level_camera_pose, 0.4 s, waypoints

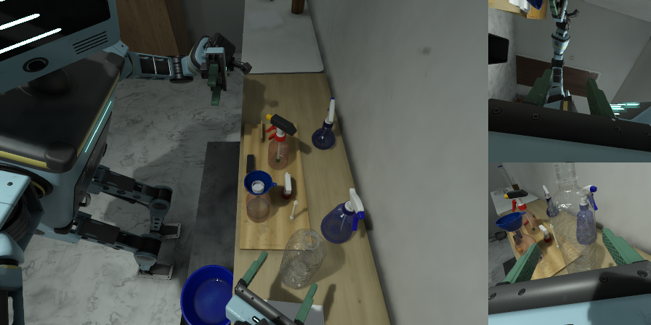R 56 525 110, 56 22 80, 83 -6 -56, 96. L -100 425 537, -4 0 -100, 1 -100 0, 52. Base. Camera 720, -4 81 58, 100 5 0
R514631278556522580583494444096 L475606384496500400501400500052 B500500500

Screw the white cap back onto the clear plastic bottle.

R504624285552557564584475452088 B499501500
